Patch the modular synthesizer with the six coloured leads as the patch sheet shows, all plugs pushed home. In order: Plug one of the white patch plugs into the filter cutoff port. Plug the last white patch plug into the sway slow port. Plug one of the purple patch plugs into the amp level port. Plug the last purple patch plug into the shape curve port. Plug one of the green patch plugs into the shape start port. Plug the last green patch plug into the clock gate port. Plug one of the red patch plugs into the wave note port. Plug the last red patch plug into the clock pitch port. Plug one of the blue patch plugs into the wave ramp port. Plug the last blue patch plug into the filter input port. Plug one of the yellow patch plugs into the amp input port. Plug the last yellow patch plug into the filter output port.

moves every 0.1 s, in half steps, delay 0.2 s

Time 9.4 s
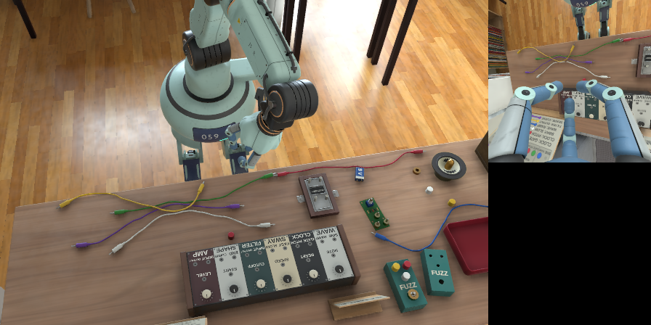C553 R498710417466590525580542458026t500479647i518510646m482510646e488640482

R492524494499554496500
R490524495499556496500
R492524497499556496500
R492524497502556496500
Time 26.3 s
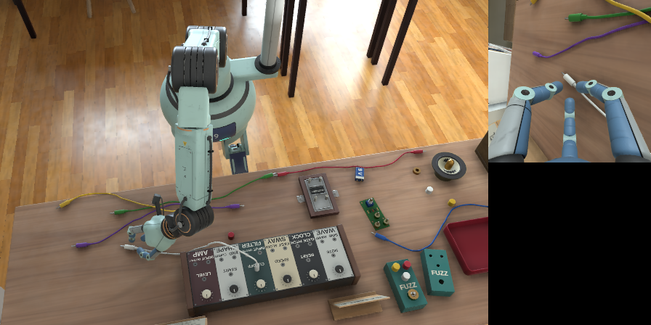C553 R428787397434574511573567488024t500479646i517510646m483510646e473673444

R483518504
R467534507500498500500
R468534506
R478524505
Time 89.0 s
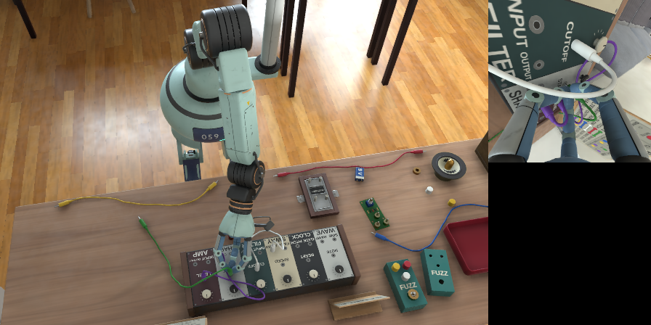C553 R491776374484569430484428433003t500492644i511503645m490503645e490657459

R501484489i504505501m495505501
Ri501502500m499501500
Rt500501499i499500500
Ri499499500
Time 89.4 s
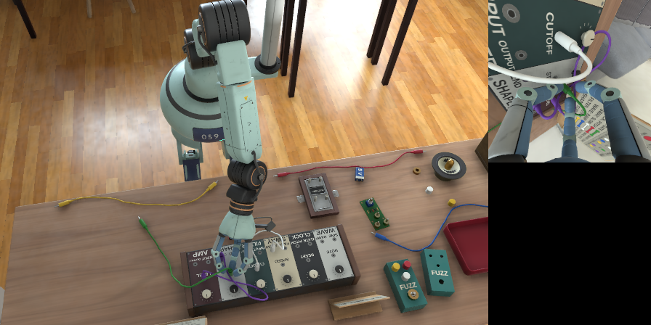C553 R491772371483572433482430430024t500480648i517510647m483510647e489655461

Rt500503499i496497500m505497500
R499500498t500502499i495497500
R499500496i495497500m505497500
Ri495497500m505497500
Ri495497500m505497500
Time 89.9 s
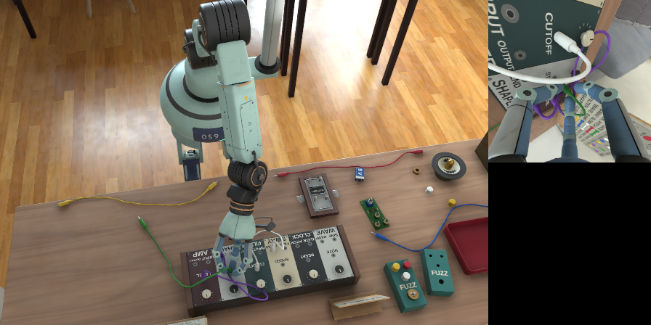C553 R491772371483572432483430430018t500480647i514508647m486508647e489655461

R500504500t500501500i495497500m505497500
R500508503i495497499m501499499
R501514504t500504499i496497498m505497498
R502520506t500508497i491494494m511494494
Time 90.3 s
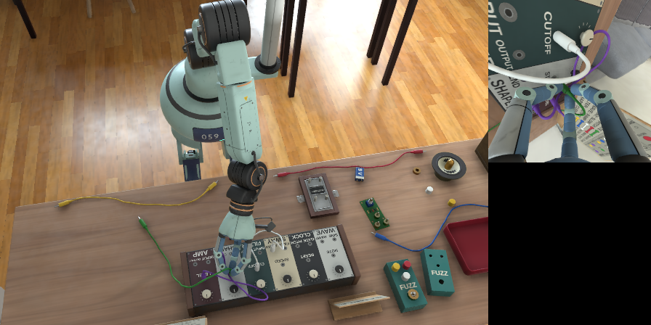C553 R491772371483572432483430430012t500479647i509505648m490506648e489655460

R501526504t500511495i486490490m516490490
R500528503t500511495i484489489m517488489
R500532503
R501532502
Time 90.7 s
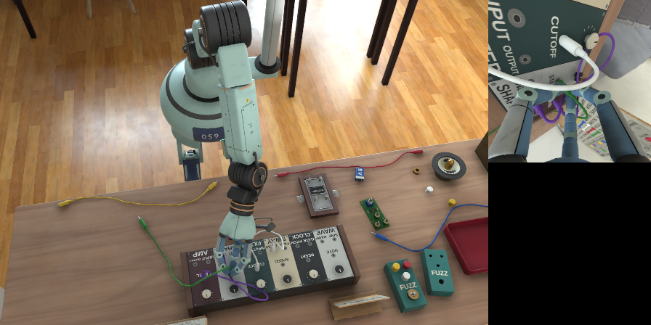C553 R491774372483571432483430431009t500484645i507507647m492508648e489656459

hold
Rm516485489
R500528497
hold
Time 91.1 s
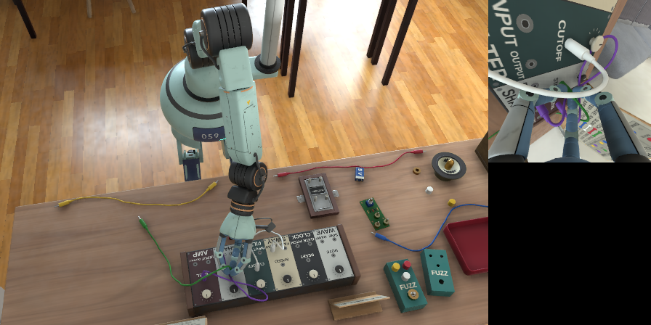C553 R491775373483570431483429432009t500487644i506510647m492511647e490657458

R500524497i484487489m517486489
R500512497t500503499i490490493m511490493
R500498497t500496501i502497497m499496497
R500496497t500492502i510502500m491501499
R502496499t500493502i512503501m490502500
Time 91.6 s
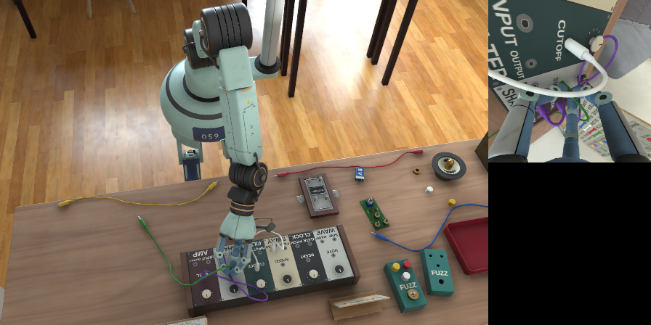C553 R491775373483571432483430431009t500486645i507509647m492510647e490657459

R501494504t500494502i510502501m490502501
R503490510t500498501i505500501m495501501
R505478522i501500500m499500500
R508466530t500501500
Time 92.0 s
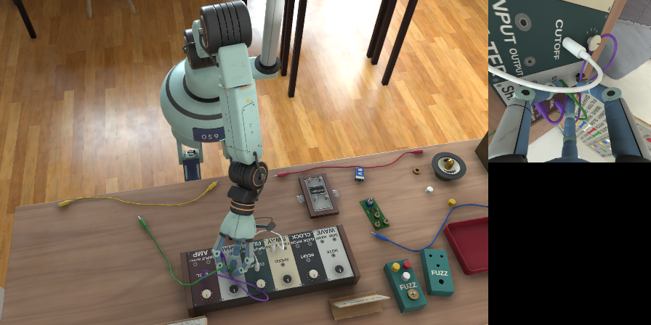C553 R492774373483572432483430430026t500478647i518510647m482511647e490656460

R507460533
R508458530
R504474517
hold
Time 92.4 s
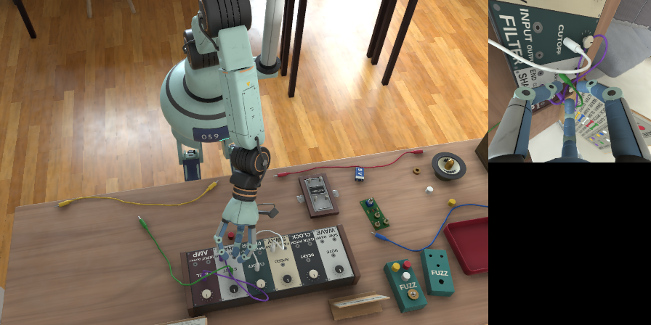C553 R493766380483572432483430431026t500479647i519511647m481511647e489650466

hold
hold
hold
R504480507
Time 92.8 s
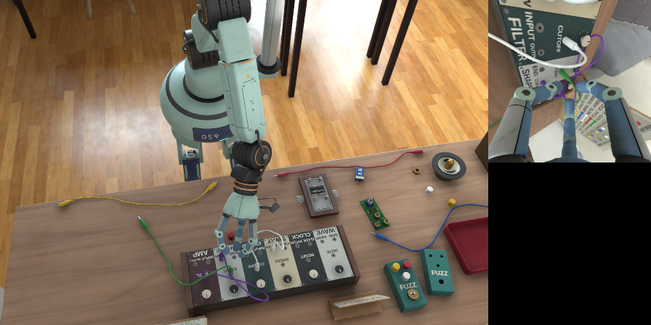C553 R494764381483572432483430430026t500479647i519511647m481511647e489647470

R506462516
R503460519509496498500
R499466517519490497500
R493476514520488496500
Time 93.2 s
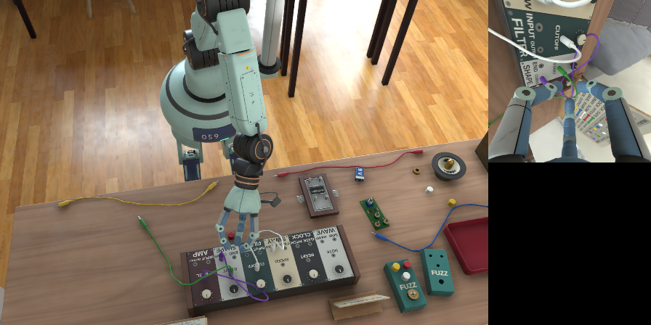C553 R494759383484572433483431430026t500479647i518511647m481511647e488645473

R491486511519488497500
R485490510517488499500
R484492509516490497500
R478492505514492498500
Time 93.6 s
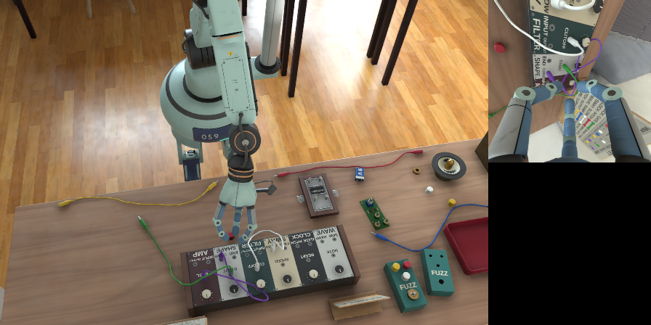C553 R493754387491582443488442419026t500479647i518511647m482511647e484640479

R475492505516490500500
R472494508518488500500
R461494510523488499500
R444492511528484499500
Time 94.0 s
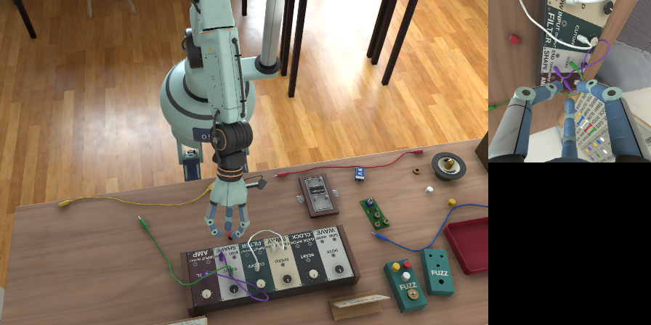C553 R488753388495588452493452413026t500479647i518511647m482511647e481639481

R428492514536478499500
R418492518541474502500
R412494517545472504500
R409502520546472508500
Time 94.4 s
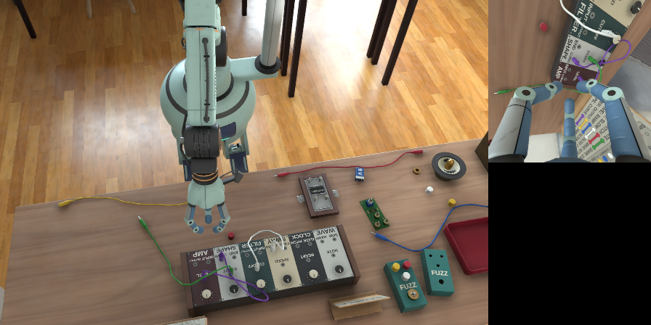C553 R475751392501596473505473404026t500479647i518511647m482511647e476640479

R409508520546472511500
R409514523547470515500
R409522523547470518500
R420528521545472519500
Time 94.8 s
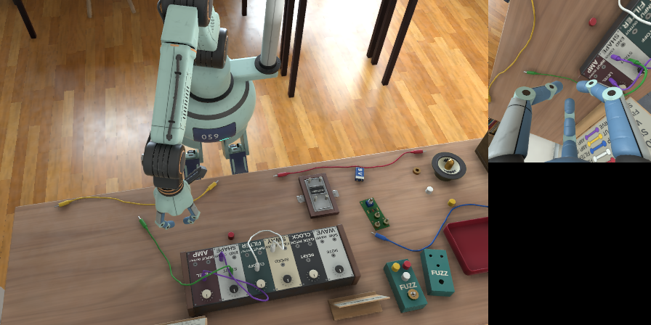C553 R455751398498600507527508404026t500479647i518511647m482511647e470646470

R433532520544472520500
R453538519542470525500
R472546516541470526500
R485560516535474525500
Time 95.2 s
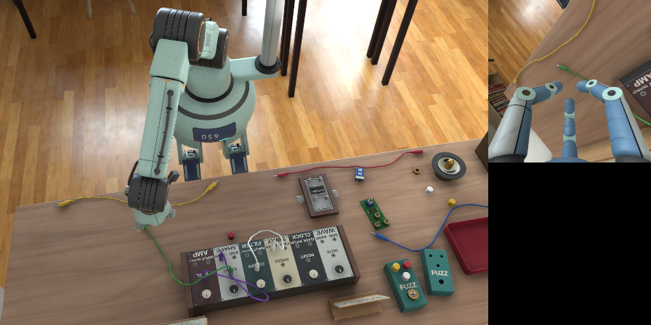C553 R438757403481591538543542420026t500479647i518511647m482511647e465658456

R489578515527478522500
R490590513515488514500
R493590511
R495574507
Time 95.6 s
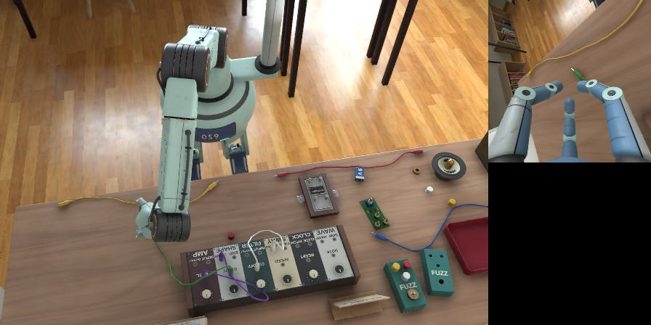C553 R434771407460575552546566440026t500479647i518511647m482511647e468672445

R498556504
R501530502
hold
R500500500500500500500
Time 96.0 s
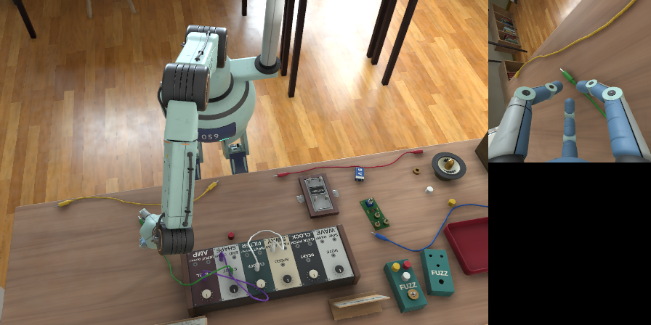C553 R433786408459574553546567441026t500479647i518511647m482511647e467681440

hold
hold
R491508508500502500500
R483518517500504500500
R480520523500504500500
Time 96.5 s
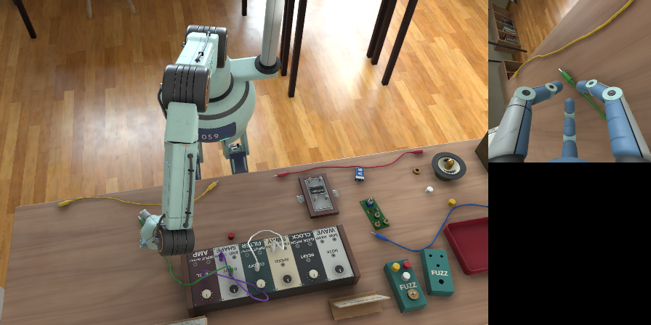C553 R434786408459574553545567441026t500479647i518511647m482511647e467682440

R480520520500504500500
R484522519
R489522515
R492518509
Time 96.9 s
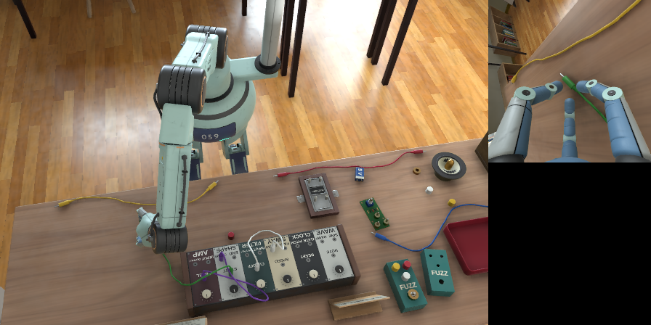C553 R430790413461574554544567440026t500479647i518511647m482511647e465683439

R494514508
hold
hold
Ri501504502m498504502
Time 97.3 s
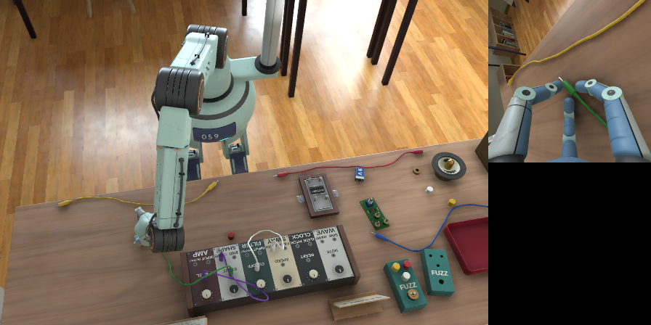C553 R428794415461574554544567440023t500479647i517508646m483508646e464684439

hold
R500506503t500506500i497501502m502501502
R498510501i496500501m503501501
R498514501t500506500i496500501m504500501
R498514501t500506500i496501501m504501501
R500512503t500506499i496502501
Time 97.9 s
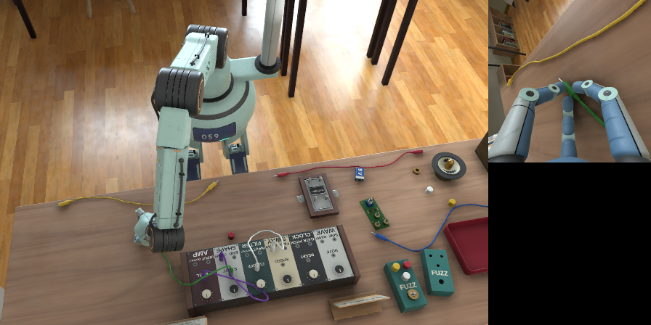C553 R428794415461574554544567440014t500484647i514504646m486505645e463684439

R500512503t500503498i498504500m501504500
Rt500506496i494502498m505502498
Rt500507496m506502498
R498512501
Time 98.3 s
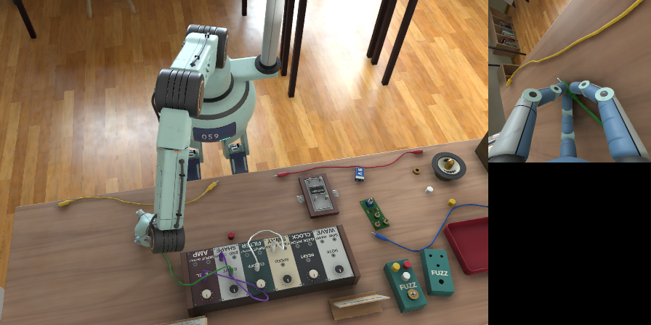C553 R428795415460574554543567440010t500486647i512502645m487502645e464685439

hold
hold
R501488502498500501500
R504460502495500504500
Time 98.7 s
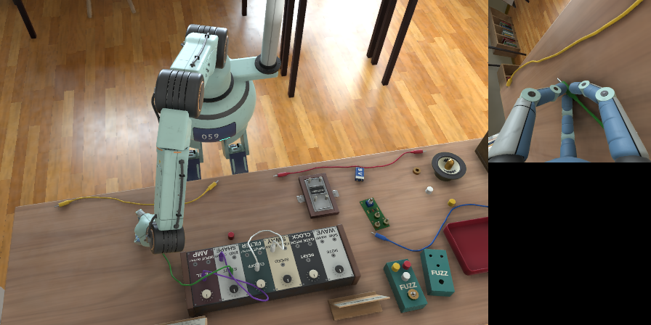C553 R428795415460574554543567440009t500486647i512502645m488502644e463685439

R513432500485500516500t500503499i493498497m506499497
R521414500475498529500i491496495m508497496
R534396497466496534500i490496494m510496495
R543388495462494532500t500502499i489496494m511496495
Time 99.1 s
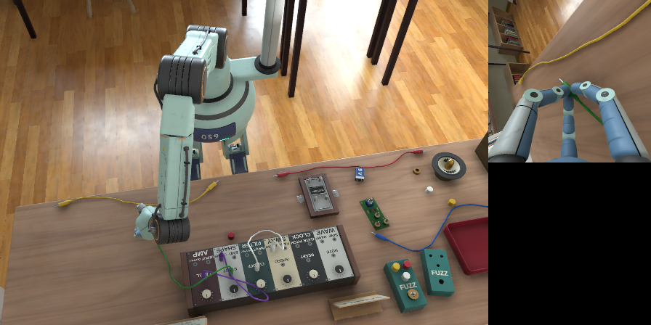C553 R429785415454574548538566435006t500491645i511504646m488505645e466677442

R552386493458494528500
R563386491457494524500
R570390490457494518500
R576396488456494514500i489498494
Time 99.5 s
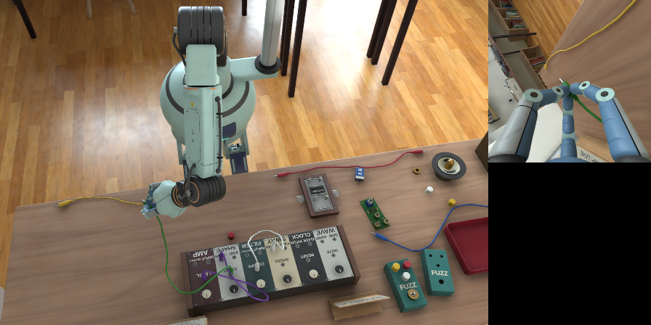C553 R439760413435572523527551418005t500491645i511503645m488504645e477656457

R582404488454492508500
R589412487452490502500m511498494
R596428486449490496500
R600446485448488489500
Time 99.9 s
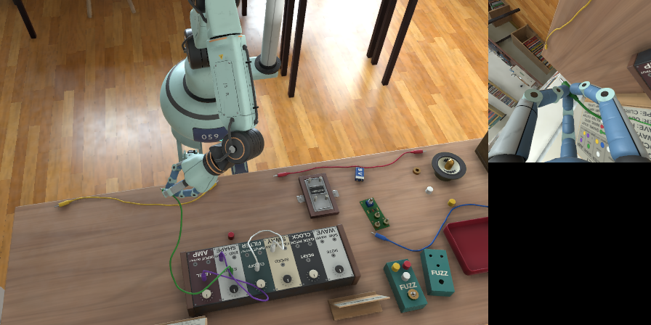C553 R456738409428569494529522407005t500491645i511503645m488504645e483642477

R606474486450486482500t500501500
R612496486454486477500
R619512485461486473500
R622522485468488472500i488498494
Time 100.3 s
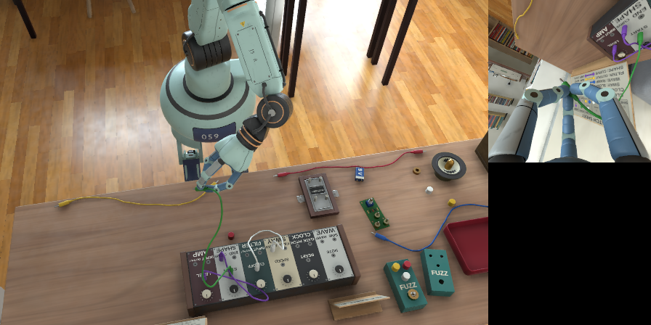C553 R479728405437567461538483409005t500491645i511503645m489504645e485635490

R623530487474488470500
R623536487477488467500m512498494
R621540488481488466500i488499494
R619546488486488465500
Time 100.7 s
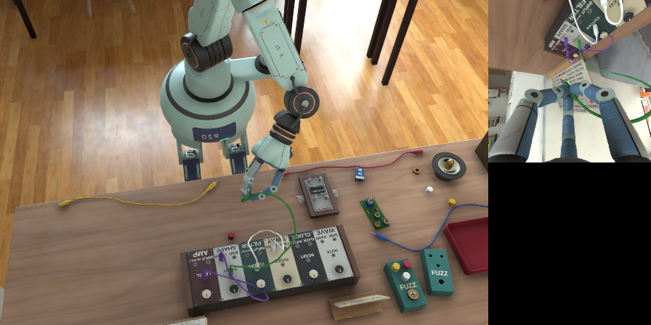C553 R506733401456567440539454420005t500491645i511503645m489504645e490636491

R616554488487486461500
R605560487491486458500
R589574487497486453500
R565582489504486452500
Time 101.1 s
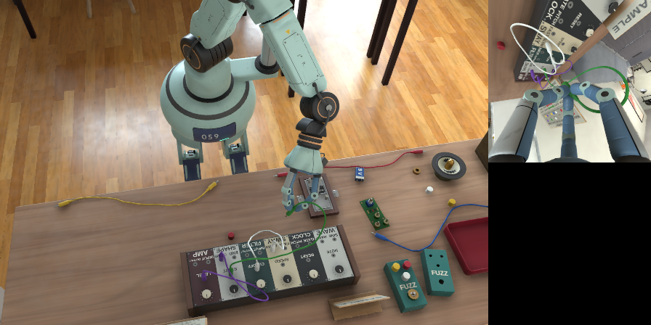C553 R533743398480568429530436430005t500491645i511503645m489504645e499640487

R534584494507486459500i487499494
R507578499508490469500
R496566501507494484500
R496554501503498495500
